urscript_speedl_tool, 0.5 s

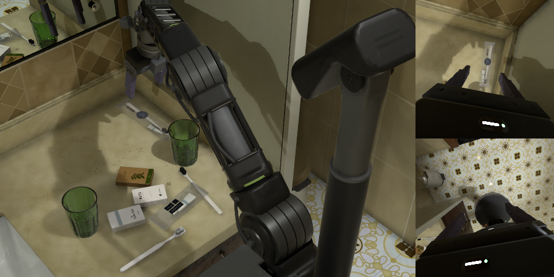R 453 965 920, 0 100 0, 65 0 -76, 110. L -178 1092 1387, -18 96 22, 76 0 65, 80. Camera 2039, -1 68 74, 100 2 0

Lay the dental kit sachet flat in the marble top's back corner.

halt
